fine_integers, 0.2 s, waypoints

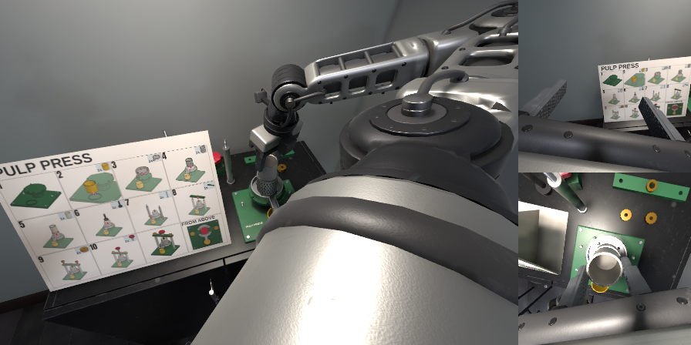R 275 -407 175, 20 -6 -98, -27 -96 0, 49. L 425 150 423, 69 -61 -39, -72 -63 -30, 110. Base. Head -57 47. Camera 83 -67 550, 37 -57 -73, -84 -54 0
27538,-40745,17536,30660,-4296,3236,4929,42466,14982,42345,21268,-12264,15960,11000,0,0,0,-9977,8192

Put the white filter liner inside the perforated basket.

27537,-40746,17035,30664,-4295,3247,4679,42463,14985,42346,21267,-12264,15961,11000,0,2,2,-9975,8192
